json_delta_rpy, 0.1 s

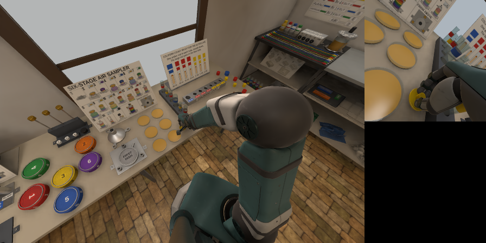R 357 388 25, 0 0 -100, 63 77 0, 9, tips 15 36 125, 24 59 125, 7 60 126. Base. Head 28 57. Camera 2 206 687, 49 25 -84, 46 -89 0

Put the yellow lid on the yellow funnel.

{"arm": {"position": {"x": -0.4, "y": -0.2, "z": 6.5}, "grip": 0.00}}
